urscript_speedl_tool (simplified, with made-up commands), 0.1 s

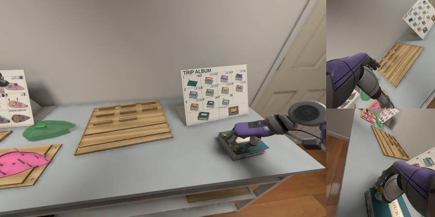R 295 390 270, 1 100 0, -90 1 45, 14, tips 14 33 124, 25 62 126, 6 62 125, -10 40 59. L -344 91 160, 0 100 0, -16 0 -99, 96, tips 15 12 123, 21 -106 124, 4 -106 125, -13 -107 122. Base. Head 9 36. Camera 452, 0 59 80, 100 0 0

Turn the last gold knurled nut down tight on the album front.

right: speedl(in_tool([0.005, 0.002, -0.001, -0.03, 0.01, 1.63]), a=5)
right: rq_move(254)
right: set_thumb([0.000, 0.000, 0.000])
right: set_index([0.000, 0.000, 0.000])
right: set_middle([0.000, 0.000, 0.000])
right: set_ring([0.000, 0.006, -0.009])
left: speedl(in_tool([0.000, 0.000, 0.000, 0.00, 0.00, 0.00]), a=5)
left: rq_move(0)
left: set_thumb([0.000, 0.000, 0.000])
left: set_index([0.000, 0.000, 0.000])
left: set_middle([0.000, 0.000, 0.000])
left: set_ring([0.000, 0.000, 0.000])
set_base([0.000, 0.000, 0.00])
set_head([0.00, 0.00])
